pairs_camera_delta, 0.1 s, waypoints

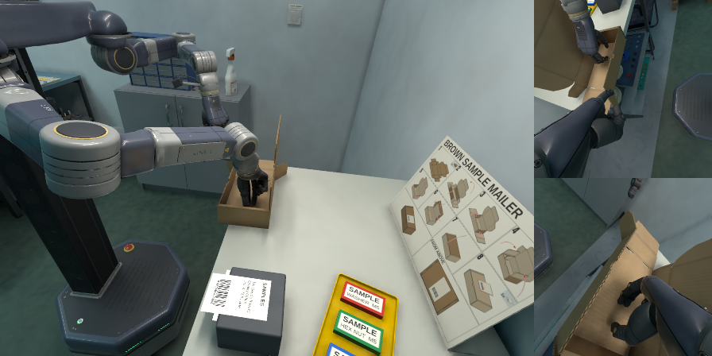R -53 77 766, 3 95 31, 16 -31 94, 33, tips 15 21 124, 23 67 124, 6 72 125, -10 40 66, -21 39 59. L -208 -155 936, -30 59 75, -57 -74 35, 0, tips 31 -83 87, 27 -143 97, 5 -40 64, -10 -38 59, -21 -38 54. Base. Camera 1319, 6 -83 -56

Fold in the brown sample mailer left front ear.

R: position x=-1 y=+16 z=+7 rotation rx=-0.9 ry=-0.2 rz=+0.2 grip=+5 thumb thumb_x=+0 thumb_y=+0 thumb_z=+0 index index_x=+2 index_y=+9 index_z=+2 middle middle_x=+1 middle_y=+0 middle_z=+0 ring ring_x=+0 ring_y=+0 ring_z=+0 little little_x=-1 little_y=+0 little_z=+0 | L: position x=+2 y=+2 z=-1 rotation rx=+0.0 ry=+0.0 rz=+0.1 thumb thumb_x=+0 thumb_y=+0 thumb_z=+0 index index_x=+0 index_y=+0 index_z=+0 middle middle_x=+0 middle_y=+0 middle_z=+0 ring ring_x=+0 ring_y=+0 ring_z=+0 little little_x=+1 little_y=+0 little_z=+1 | base forward=+0 left=+0 turn_left=+0.0
